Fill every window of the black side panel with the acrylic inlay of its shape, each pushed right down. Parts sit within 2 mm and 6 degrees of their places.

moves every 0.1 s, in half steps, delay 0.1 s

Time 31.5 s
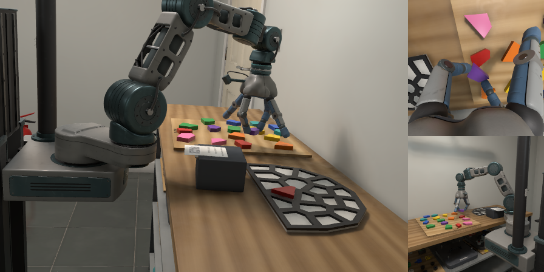C515 R549569540500600500571500571038t500473658i617500644m500530657r383500645e492490497

R559500382500478500500
R555500380500478500500
R553500381499478498500
R553500381499478498500
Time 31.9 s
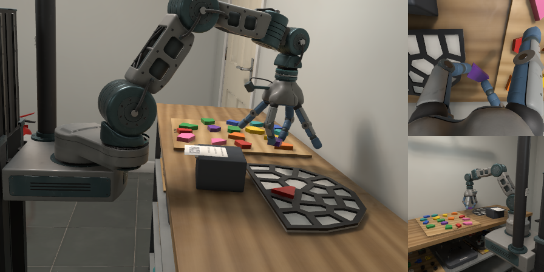C515 R561569514499600500558500582038t500473658i617500644m500530657r383500645e496492487

R552500380499478498500
R545500377499478498500
R534500375499480498500
R518500377500484500500e508518445
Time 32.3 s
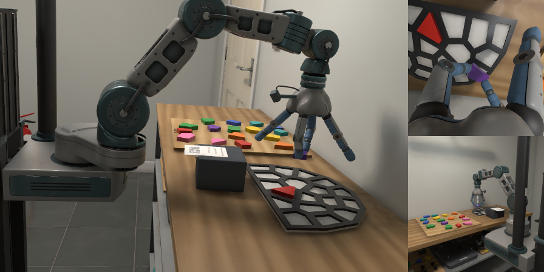C515 R572569488500600500543500590038t500473658i617500644m500530657r383500645e501495477

R500504382500486500500e497514443
R484512398499488498500
R475524422499490498500
R477532450
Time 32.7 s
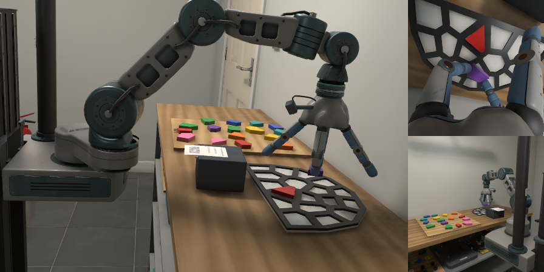C515 R572570466500600501535500594038t500473658i617500644m500530657r383500645e500497468

R485536476500496500500
R494530492
hold
R500502500
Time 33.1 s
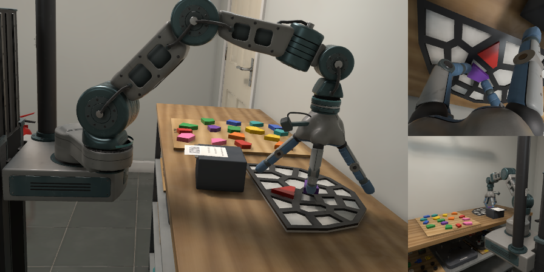C515 R568578459500600501531499595038t500473658i617500644m500530657r383500645e498497464

hold
hold
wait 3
R500506500
R498512501500502500500
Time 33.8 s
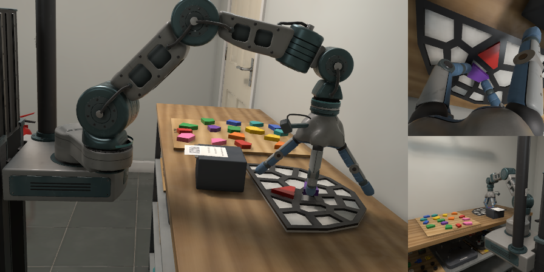C515 R568578459500600501531500595038t500473658i617500644m500530657r383500645e498497464

R498512501
R500512500
R500512500
R500512500
